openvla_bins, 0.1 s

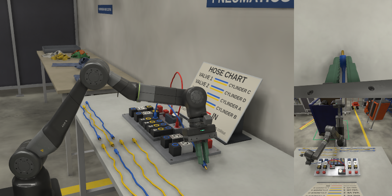R 199 220 1019, 14 99 -5, -94 11 -31, 12. Base. Camera 551, 2 -95 -30

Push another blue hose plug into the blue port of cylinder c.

127 122 132 137 139 127 0 128 128 128
